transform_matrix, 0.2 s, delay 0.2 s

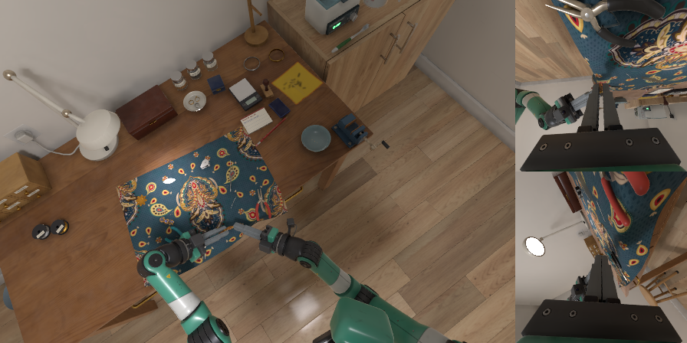R 524 88 801, 75 63 -21, -46 27 -85, 0. L 533 135 807, 6 -74 -67, 100 8 0, 6. Base. Camera 359 4 1697, 32 -7 -95, -47 -88 -10
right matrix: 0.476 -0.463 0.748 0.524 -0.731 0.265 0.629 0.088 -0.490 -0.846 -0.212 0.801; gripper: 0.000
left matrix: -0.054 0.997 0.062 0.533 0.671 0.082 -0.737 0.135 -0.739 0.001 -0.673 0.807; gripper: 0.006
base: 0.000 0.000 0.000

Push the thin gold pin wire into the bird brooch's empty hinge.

right matrix: 0.477 -0.464 0.747 0.524 -0.730 0.264 0.631 0.091 -0.490 -0.846 -0.212 0.801
left matrix: -0.054 0.997 0.062 0.533 0.670 0.082 -0.738 0.135 -0.740 0.001 -0.672 0.807; gripper: 0.003
